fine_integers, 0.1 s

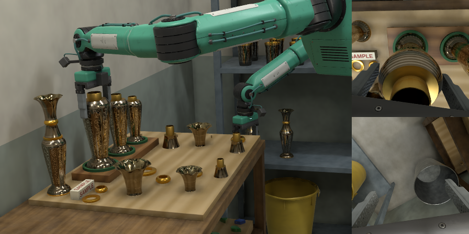R 561 -127 746, 0 0 -100, 0 100 0, 110. L 575 595 1037, 1 1 -100, 20 -98 0, 99. Base. Camera -692 1599 1394, 67 -71 -24, -74 -67 -6
56077,-12657,74632,-55,31407,29,11000,57491,59473,103697,-31202,-3168,-115,9934,0,0,0

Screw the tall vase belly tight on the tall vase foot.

56096,-12639,74612,-55,31411,32,11000,57443,59472,103648,-29681,-10103,-73,9933,2,-24,-2
